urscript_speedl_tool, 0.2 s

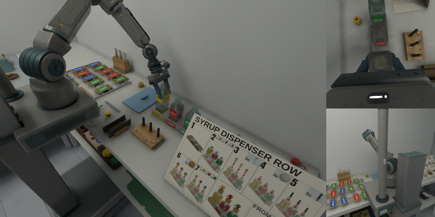R 38 495 709, 37 87 -33, -67 0 -74, 58. Base. Camera 648, 4 64 76, 100 -6 0

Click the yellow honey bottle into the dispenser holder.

speedl(in_tool([-0.028, -0.001, 0.045, 0.00, 0.00, 0.00]), a=5)
rq_move(145)
set_base([0.000, 0.000, 0.00])
